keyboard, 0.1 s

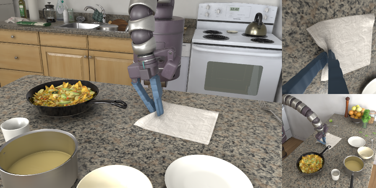R 73 420 825, 24 97 -10, 88 -26 -39, 3. Camera 1349, 1 39 92, 100 -3 0

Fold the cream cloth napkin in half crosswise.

> r2 x3
